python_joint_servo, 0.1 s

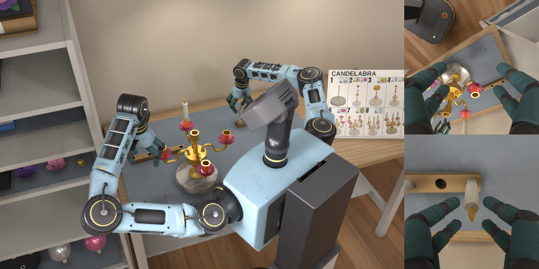R joints 96 52 -110 68 95 -72 -51, 581 -396 103, 11 -4 -99, 39 92 0, 29, tips 18 -23 131, 19 23 131, -19 23 131, -19 -23 131. L joints 125 62 -90 115 -61 104 93, 383 220 359, 6 -9 -99, 81 58 0, 65, tips 18 40 131, 19 -41 131, -19 -40 131, -19 40 131. Torso joints 648. Base. Camera -432 656 1285, 57 -47 -68, -65 -76 -3
right.servo_j([1.670, 0.907, -1.913, 1.194, 1.652, -1.252, -0.896])
right.gripper.move(0.029)
right.move_thumb(0.018, -0.023, 0.131)
right.move_index(0.019, 0.023, 0.131)
right.move_middle(-0.019, 0.023, 0.131)
right.move_ring(-0.019, -0.023, 0.131)
left.servo_j([2.180, 1.084, -1.579, 2.005, -1.073, 1.810, 1.631])
left.gripper.move(0.065)
left.move_thumb(0.018, 0.040, 0.131)
left.move_index(0.019, -0.041, 0.131)
left.move_middle(-0.019, -0.040, 0.131)
left.move_ring(-0.019, 0.040, 0.131)
torso.move(0.648)
base.move(0.000, 0.000, 0.000)

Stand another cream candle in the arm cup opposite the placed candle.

right.servo_j([1.671, 0.907, -1.913, 1.196, 1.651, -1.253, -0.894])
right.gripper.move(0.015)
right.move_thumb(0.018, -0.012, 0.131)
right.move_index(0.019, 0.011, 0.131)
right.move_middle(-0.019, 0.011, 0.131)
right.move_ring(-0.019, -0.011, 0.131)
left.move_thumb(0.019, 0.041, 0.131)
